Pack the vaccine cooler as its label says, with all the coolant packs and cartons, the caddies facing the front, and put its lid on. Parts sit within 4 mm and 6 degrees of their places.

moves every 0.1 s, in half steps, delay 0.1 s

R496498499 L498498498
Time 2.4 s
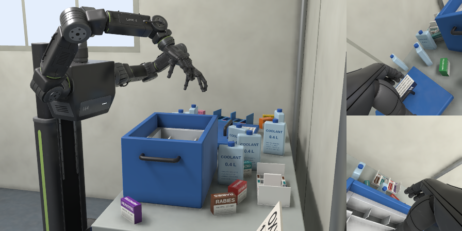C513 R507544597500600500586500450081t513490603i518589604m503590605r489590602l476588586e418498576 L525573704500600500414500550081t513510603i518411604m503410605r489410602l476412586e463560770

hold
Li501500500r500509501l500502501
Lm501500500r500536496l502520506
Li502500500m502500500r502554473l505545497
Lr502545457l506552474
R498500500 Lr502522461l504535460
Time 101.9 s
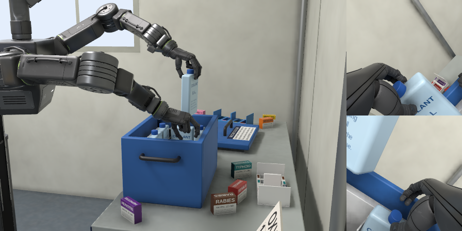C513 R513585555533593517593470478042t512512604i520566605m506566605r491535548l482535543e452526486 L517544583526596492409527531030t513484604i520441605m505441605r492464547l481464542e434490652

R493404495497460505500t500484500i500517500m500517500r500499504l500499503e467444455 L513522483499482496500e520514464
R491408494497456505500t500484499i500517499m500518500l501498503e463446456 L503510495e511510482
R488410492497456505500t500488499r500500502l500499502e462448458 Le505504493
R484412489495456505500i499506499l501499502
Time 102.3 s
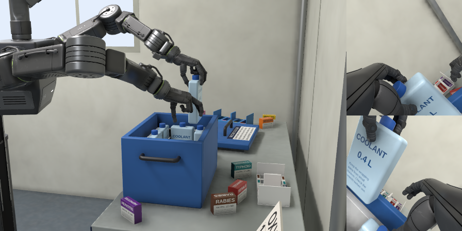C513 R511567554525594522596473504081t512492604i520587605m506588605r491534552l482533548e445514476 L520548580528596494407529522030t513484604i520441605m505441605r492464547l481464542e438492644

R479416484495456505500r500500502 L496496501
R473420477495456505500l500500501
R466424472495456505500r500500502l500500501
R459432465494456503500
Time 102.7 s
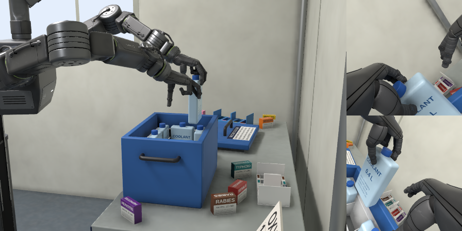C513 R508555550517596524593477527081t512490603i520590604m506589605r491534554l482532549e439508471 L520548580528596494407529522030t513484604i520441605m505441605r492464547l481464542e438492644

R450446459494456503500
R442462452494454503500
R437480449494454503500
R435496447494454503500
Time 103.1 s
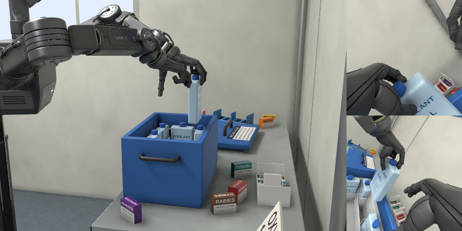C513 R498545542508597525581479554081t512490603i520589604m506589605r492534555l482532550e428508460 L520548580528596494407529522030t513484604i520441605m505441605r492464547l481464542e438492644

R433510445493456503500r500499500
R433520447492456501500
R436530449492456501500e458532469
R440538452492454501500
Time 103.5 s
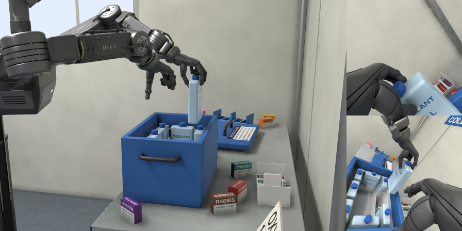C513 R487548532502597522564482574081t512490603i520589604m506589605r492533555l482532550e419514452 L520548579528596494407529522030t513484604i520441605m505441605r492464547l481464542e438492644

R443548456490454502500
R448558459490454502500
R453566464492456501500
R457570467492456500500
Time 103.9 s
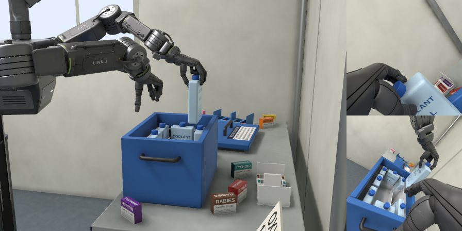C513 R479557524497598518542485590081t512490603i520589604m506589605r492533555l482532550e414520449 L520548579528596494407529522030t513484604i520441605m505441605r492464547l481464542e438492644

R462574472492456500500
R467576478491456498500
R472580483493456497500
R477580484493456497500
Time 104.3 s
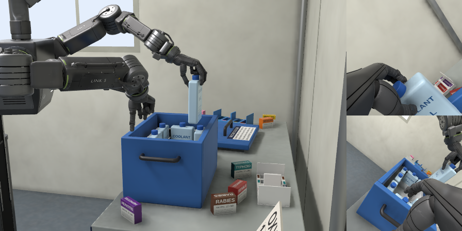C513 R473571519494599512517489598081t512490603i520589604m506589605r492533555l482532550e414523449 L520548579528596494407529522030t513484604i520441605m505441605r492464547l481464542e438492644

R479582486493456497500e529510513
R479582488493456495500e534508516
R482582491493454495500
R484582493495456495500
